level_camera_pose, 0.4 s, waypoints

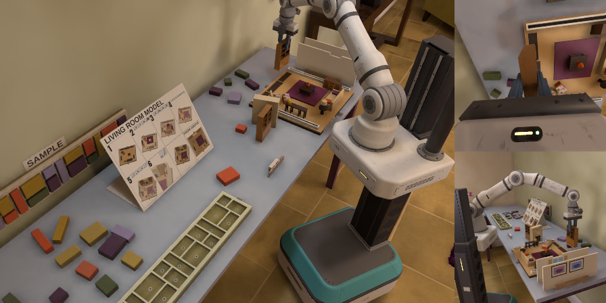R 284 920 1753, 0 100 -1, 81 0 -59, 26. Base. Camera 1102, 1 68 73, 100 -1 0
R571730688500600499581500441026 B500500500

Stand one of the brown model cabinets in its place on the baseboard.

R571730688500600499581500441022 B451501522
